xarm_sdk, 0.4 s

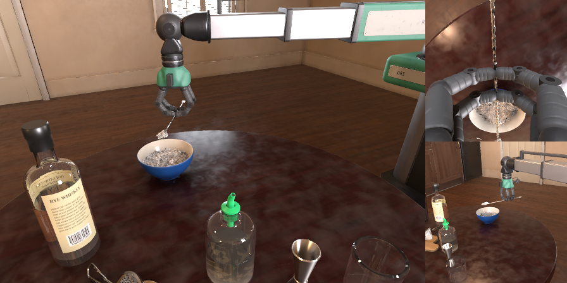R 823 -262 115, 1 1 -100, -86 51 0, 0, tips 18 -8 130, 18 7 130, -18 7 130, -18 -7 130. Camera 1035 507 444, -34 -81 -47, -92 40 -2
arm.set_servo_cartesian([823.5, -261.9, 114.9, -179.9, 1.0, -120.5])
arm.set_gripper_position(0)
arm.move_thumb(18.4, -7.9, 129.7)
arm.move_index(18.4, 6.5, 130.2)
arm.move_middle(-18.4, 6.8, 130.2)
arm.move_ring(-18.4, -7.3, 130.4)

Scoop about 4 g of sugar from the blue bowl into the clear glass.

arm.set_servo_cartesian([825.1, -263.6, 115.0, -179.9, 0.9, -120.5])
arm.move_thumb(18.4, -1.0, 125.6)
arm.move_index(18.4, -6.4, 121.1)
arm.move_middle(-18.4, -6.2, 121.3)
arm.move_ring(-18.4, 6.6, 121.4)
